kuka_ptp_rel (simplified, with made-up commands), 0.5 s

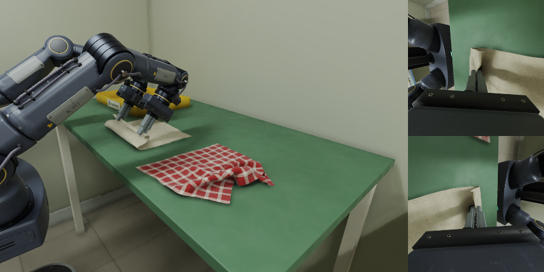R joints -6 56 14 57 -14 111 -63, 478 -110 44, -63 2 -78, -78 2 63, 2. L joints -10 58 14 53 -16 112 -64, 486 80 44, -60 2 -80, 80 -3 -60, 2. Torso joints 413. Base. Camera 103 -838 340, 63 69 -36, 75 -66 3

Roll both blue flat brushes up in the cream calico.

R: PTP_REL {A1 0.08, A2 1.87, A3 -0.12, A4 -2.80, A5 0.18, A6 2.04, A7 -0.46}
R: GRIP(0.0)
L: PTP_REL {A1 0.05, A2 0.99, A3 -0.08, A4 -1.51, A5 -0.09, A6 0.75, A7 -0.34}
L: GRIP(0.0)
